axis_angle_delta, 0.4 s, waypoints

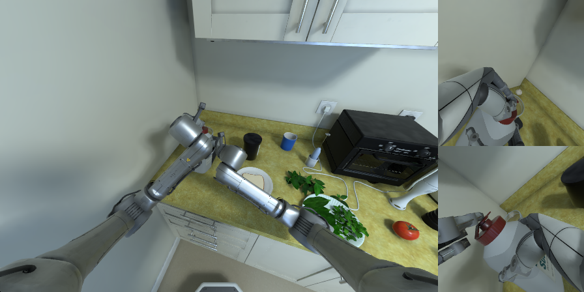R 679 93 199, 31 92 -25, 87 -38 -31, 98, tips 10 -3 134, 25 113 132, 5 111 135, -11 111 132. L 702 79 294, 64 -50 -58, -62 -79 0, 0, tips 18 -47 129, 20 -55 134, 7 -48 70, -11 -46 61. Base. Head 0 41. Camera 142 1 654, 75 0 -66, 0 -100 0

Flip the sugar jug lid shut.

right position: 0.0 -0.2 0.4; rotation: 0.16 0.98 -0.08 0.4; gripper: 8.4; thumb: 0.0 3.7 0.1; index: -0.2 -1.8 0.4; middle: 0.2 -1.0 0.1; ring: 0.1 -0.5 0.1
left position: -0.1 0.1 -0.8; rotation: 0.60 0.79 0.12 0.4; gripper: 0.0; thumb: 0.5 -2.7 -1.4; index: 0.6 3.2 -1.9; middle: 0.0 -0.1 -0.2; ring: 0.0 -0.1 -0.1
base: 0.0 0.1 0.0
